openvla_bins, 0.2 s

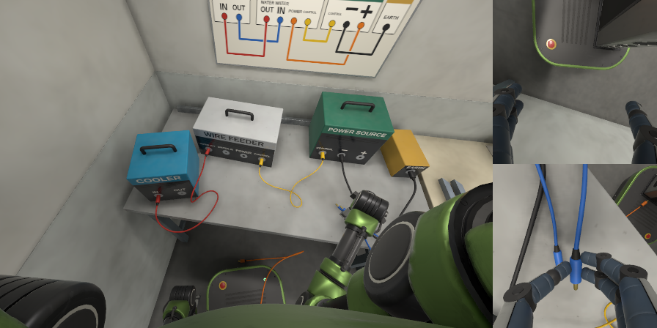R 411 195 805, -1 50 87, -75 57 -34, 10, tips 0 -12 145, 12 15 146, -12 13 147. L -214 652 851, 0 55 83, 12 83 -55, 126, tips 0 75 145, 12 -74 147, -12 -74 147. Base. Head -7 57. Camera 1722, 0 -54 -84

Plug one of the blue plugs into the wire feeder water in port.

114 121 127 127 129 134 0 128 135 123 128 121 124 128 121 124 128 128 128 128 128 128 255 128 128 128 128 128 128 128 128 128 128 128 128 128 128
